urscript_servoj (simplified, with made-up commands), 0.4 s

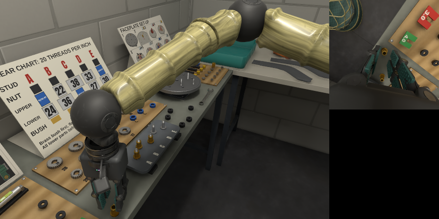R joints 102 8 76 96 -78 -77 -35, 654 205 56, -1 -1 -100, 87 50 -1, 29. Torso joints 565. Camera 356 402 509, 51 -67 -53, -79 -61 1
servoj([1.7884, 0.1392, 1.3296, 1.6751, -1.3686, -1.3509, -0.6046])
rq_move(190)
set_torso([0.565])

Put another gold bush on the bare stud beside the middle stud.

servoj([1.7818, 0.1367, 1.3173, 1.6786, -1.3802, -1.3323, -0.6067])
